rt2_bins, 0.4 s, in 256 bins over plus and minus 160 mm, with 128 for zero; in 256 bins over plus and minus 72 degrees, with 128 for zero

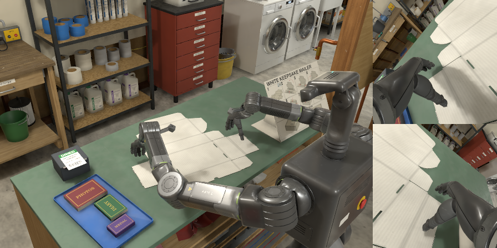R 579 -266 905, -10 3 -99, 97 -24 -11, 96, tips 15 -13 123, 21 105 124, 4 106 126, -13 107 122, -28 103 103. L 686 173 906, -10 2 -99, -97 24 10, 96, tips 15 12 123, 21 -106 124, 4 -106 125, -13 -107 122, -28 -104 102. Base. Camera -311 858 1869, 62 -56 -54, -67 -75 1

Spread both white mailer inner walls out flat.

0 128 128 111 128 128 128 0 128 128 128 128 128 128 128 128 128 128 128 128 128 128 128 129 127 111 128 128 128 0 128 128 128 128 128 128 128 128 128 128 128 128 128 128 128 128 128 128
